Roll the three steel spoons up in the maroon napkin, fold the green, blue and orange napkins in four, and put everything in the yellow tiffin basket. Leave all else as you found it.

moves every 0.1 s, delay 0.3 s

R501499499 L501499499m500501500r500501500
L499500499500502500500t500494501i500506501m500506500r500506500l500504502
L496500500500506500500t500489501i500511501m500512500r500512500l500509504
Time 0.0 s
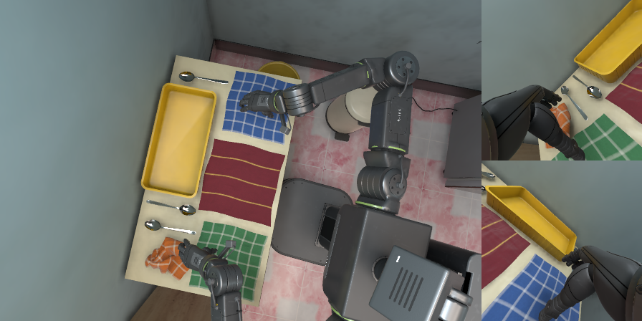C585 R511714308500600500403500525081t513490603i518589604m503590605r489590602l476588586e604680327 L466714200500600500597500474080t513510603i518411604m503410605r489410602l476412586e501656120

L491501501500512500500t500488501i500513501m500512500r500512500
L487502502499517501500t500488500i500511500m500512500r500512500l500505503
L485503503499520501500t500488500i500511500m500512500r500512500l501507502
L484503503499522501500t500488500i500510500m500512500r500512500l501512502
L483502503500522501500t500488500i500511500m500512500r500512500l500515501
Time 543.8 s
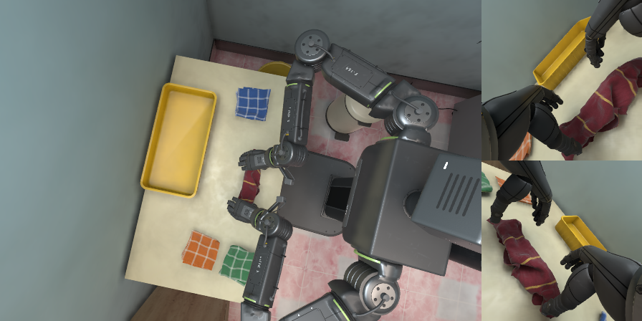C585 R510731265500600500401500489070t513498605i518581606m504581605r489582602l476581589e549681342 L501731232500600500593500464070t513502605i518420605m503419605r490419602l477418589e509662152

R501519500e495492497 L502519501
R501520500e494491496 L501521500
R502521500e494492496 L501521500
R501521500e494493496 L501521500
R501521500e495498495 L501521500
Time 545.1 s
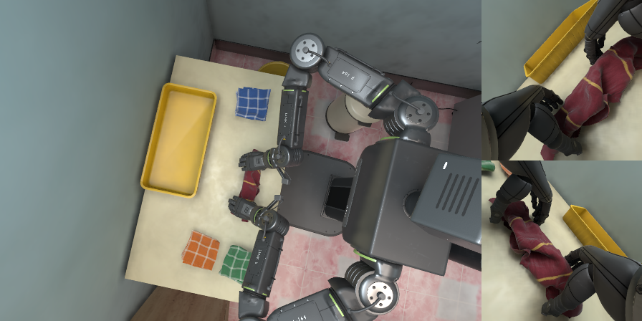C585 R510745265500600500401500489070t513498605i518581606m504581605r489582602l476581589e546679340 L502745232500600500593500464070t513502605i518420605m503419605r490419602l477418589e508671155

hold
Rt500505500m500495500r500494500l500490502 Li500505500m500505500r500505500l500504502
Rt500504500i500496500m500495500r500494500l500495500 Lt500496500i500505500m500505500r500505500l500504501
Rt500504500m500495500r500494500l500496500 Lt500496500i500505500m500505500r500505500l500505501
Rt500504500i500496500m500495500r500495500l500496500 Lt500496500i500505500m500505500r500505500l500505500
Rt500504500i500497500m500495500r500495500l500495500 Lt500496500i500505500m500505500r500505500l500502499
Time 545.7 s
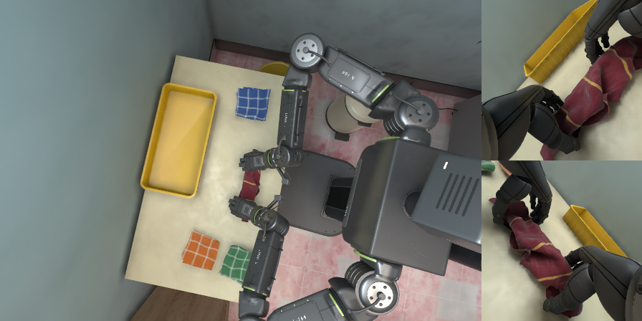C585 R510745265500600500401500489061t513503605i517577606m504576605r489576602l476570592e546679340 L502745232500600500593500464060t513497605i518424605m503424605r490425602l477422591e508671155

Rt500504500i500496500m500495500r500495500 Lt500496500i500505500m500505500r500505500
Rt500504500i500496500m500495500r500495500l500496500 Lt500496500i500505500m500505500r500505500
Rt500505500i500496500m500495500r500495500l500495500 Lt500496500i500505500m500505500r500505500l499502499
Rt500505500i500496500m500495500r500495500l501495500 Lt500496500i500505500m500505500r500505500l499505500
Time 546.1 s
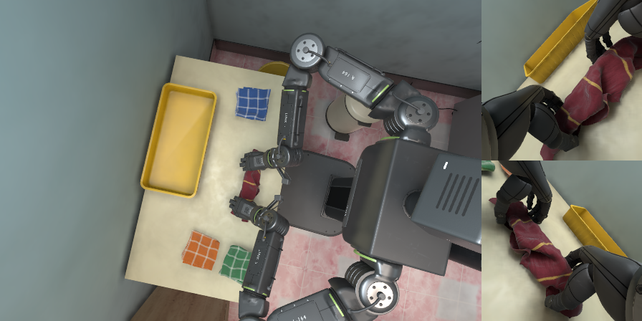C585 R510745265500600500401500489051t513507605i517573606m504570605r489569602l476564592e546679340 L502745232500600500593500464050t513493605i518431605m503430605r490431602l478430593e508671155

Rt500504500i500495500m500495500r500495500l501495500 Lt500495500i500505500m500505500r500505500l500506500
Rt500505500i500495500m500495500r500496500l500495500 Li500505500m500505500r500505500l500506500
Rt500505500i500495500m500494500r500496500l500495500 Lt500495500i500506500m500505500r500505500l500506500
Rt500505500i500494500m500494500r500496500l500495500 Lt500495500i500506500m500506500r500505500l500506500
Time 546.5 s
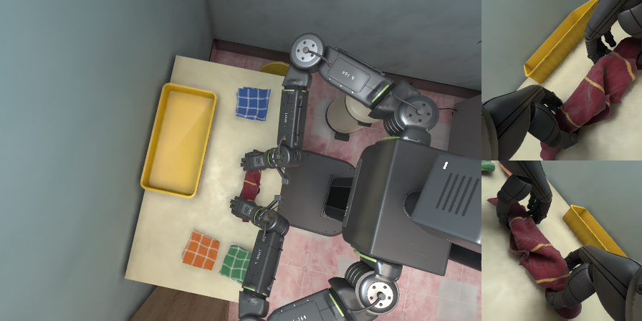C585 R510745265500600500401500489040t513513605i517568606m504563606r489562602l477558592e546679340 L502745232500600500593500464041t513489605i517436605m503436605r490437602l477433591e508671155

Rt500505500i500494500m500494500r500496500l500494500 Lt500499500i500507500m500506500r500505500l500505500
Rt500506500i500493500m500494500r500496500l500494500 Li500508499m501507499r500505500l500505500
Rt500507500i500492500m500494500r500496500l500494500 Li500509499m501508499r500505500l500505500
Rt500502499i500496499m500494499r500496500l500494500 Lt499497500i500508500m500508499r500505500l500505500
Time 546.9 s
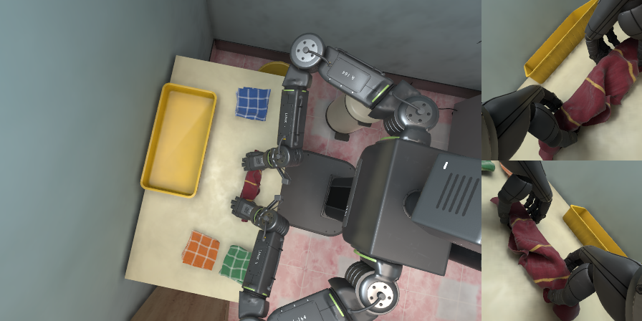C585 R511745265500600500401500489031t513517605i517563606m504556606r489557602l477552592e546679340 L502745232500600500593500464036t513489605i517439606m503440606r490443602l477440591e508671155

Rm500494500r500496500l500494500 Lt499498500i500502500m500508499r500505500l500505500
Rm500495500r500496500l501495500 Li500503499m500503499l500504500
Rm500495500r500496500 Lt500491499i500506498m500504498r500503500l500503500
Rm500494500r500495500 Lt500488499
